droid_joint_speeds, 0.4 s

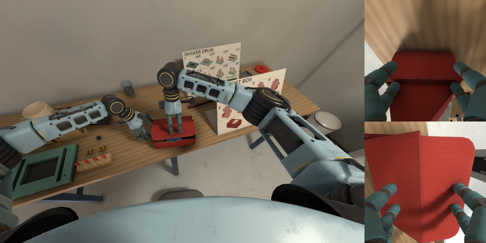R joints 72 12 -76 84 83 -102 -113, 426 3 190, -22 -1 -98, -97 -5 22, 84, tips 19 -50 131, 19 50 131, -19 50 131, -19 -50 131. L joints 68 53 -89 102 88 -60 -132, 459 145 100, 1 -37 -93, 100 4 0, 83, tips 19 50 131, 19 -50 131, -19 -50 131, -19 50 131. Torso joints 814. Base. Head -5 56. Camera 125 -5 651, 55 -5 -83, -9 -100 0

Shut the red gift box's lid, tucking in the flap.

[0.00, 0.00, 0.00, -0.01, 0.00, 0.00, -0.01, 0.25, 0.000, 0.000, 0.000, 0.000, 0.003, 0.000, 0.000, 0.000, -0.004, 0.000, 0.000, 0.000, -0.08, -0.03, -0.04, 0.00, -0.09, 0.09, 0.05, 0.25, 0.000, 0.000, 0.000, 0.000, 0.000, 0.000, 0.000, 0.000, 0.000, 0.000, 0.000, 0.000, 0.000, 0.000, 0.000, 0.000, 0.00, 0.00]
